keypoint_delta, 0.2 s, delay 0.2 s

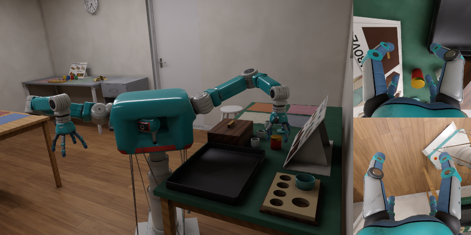R -525 455 1130, 0 100 0, 100 0 4, 126, tips 0 -73 123, 72 0 123, 0 72 123, -72 0 123. L 452 508 1216, -1 100 -1, -95 -1 -31, 94, tips 0 54 123, 54 0 123, 0 -54 123, -54 0 123. Base. Camera 635, -2 29 96, 100 8 0

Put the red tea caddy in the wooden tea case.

R501500499499500501499500501t500500500i500500500r500500500 L501501501496499499505499502t500500500i501500500m500500500r500500500 B501495600
